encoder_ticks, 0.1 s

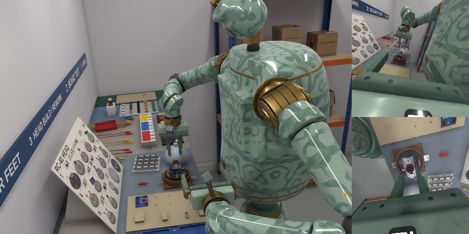R joints 62 51 -78 138 -154 115 134, 299 -180 125, 1 2 -100, 100 2 1, 32. L joints -21 60 -10 129 158 -60 93, 243 144 208, 2 -100 0, -100 -2 0, 110. Torso joints 376. Base. Camera 380 923 718, -8 -92 -37, -99 11 -7
2750,2629,1157,3617,299,3362,3573,32,1806,2732,1931,3512,3842,1367,3110,110,376,0,0,2048

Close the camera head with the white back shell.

2757,2753,1211,3661,376,3339,3512,32,1805,2732,1931,3513,3841,1368,3110,110,376,0,0,2048
